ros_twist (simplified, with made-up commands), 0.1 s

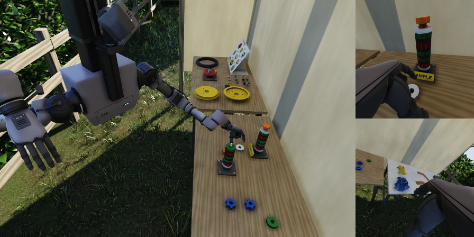R 288 -345 1393, 0 0 -100, 100 0 0, 96, tips 15 -12 123, 26 105 124, 5 106 125, -16 106 122, -40 102 103. L 465 579 909, 43 -16 -89, -26 -96 5, 52, tips 15 -1 124, 25 -91 126, 5 -44 74, -11 -40 66, -27 -37 59. Base. Camera 883 -375 1867, -56 55 -62, 70 71 0

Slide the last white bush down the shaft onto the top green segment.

right_twist: {linear: {x: 0.000, y: 0.000, z: 0.000}, angular: {x: 0.00, y: 0.00, z: 0.00}}
right_gripper: {position: 0.096}
right_thumb: {thumb_x: 0.000, thumb_y: 0.000, thumb_z: 0.000}
right_index: {index_x: 0.000, index_y: 0.000, index_z: 0.000}
right_middle: {middle_x: 0.000, middle_y: 0.000, middle_z: 0.000}
right_ring: {ring_x: 0.000, ring_y: 0.000, ring_z: 0.000}
right_little: {little_x: 0.000, little_y: 0.000, little_z: 0.000}
left_twist: {linear: {x: -0.019, y: 0.142, z: -0.114}, angular: {x: -0.04, y: 0.04, z: 0.55}}
left_gripper: {position: 0.051}
left_thumb: {thumb_x: 0.000, thumb_y: 0.000, thumb_z: 0.000}
left_index: {index_x: 0.000, index_y: 0.000, index_z: 0.000}
left_middle: {middle_x: 0.000, middle_y: 0.000, middle_z: 0.000}
left_ring: {ring_x: 0.000, ring_y: 0.000, ring_z: 0.000}
left_little: {little_x: 0.000, little_y: 0.000, little_z: 0.000}
cmd_vel: {linear: {x: 0.000, y: 0.000}, angular: {z: 0.00}}
